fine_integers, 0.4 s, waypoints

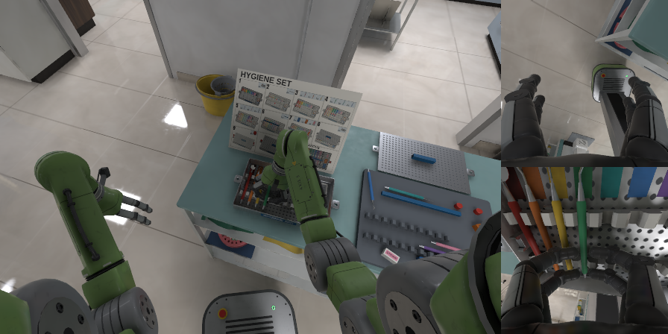R 458 -100 881, -14 24 -96, -38 -91 -17, 13, tips 18 -15 130, 18 14 131, -18 14 130, -18 -14 130. L 381 335 987, 0 0 -100, 0 -100 0, 126, tips 18 74 147, 18 -74 147, -18 -74 147, -18 74 147. Base. Head -6 57. Camera 102 -6 1639, 54 -5 -84, -10 -100 0
45769,-10018,88094,-28667,5490,2642,1294,1845,-1469,13032,1842,1426,13070,-1842,1403,13048,-1842,-1428,13036,38144,33499,98733,-31411,12,18,12610,1842,7401,14657,1842,-7408,14653,-1842,-7408,14653,-1842,7408,14653,0,0,0,-986,9998

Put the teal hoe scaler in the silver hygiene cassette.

45914,-10452,90990,-28665,5690,2613,1290,1845,-1474,13024,1842,1490,13066,-1842,1430,13063,-1842,-1443,13029,38153,33500,98730,-31410,11,13,12610,1842,7402,14657,1842,-7410,14652,-1842,-7410,14652,-1842,7410,14652,4,3,2,-984,9998
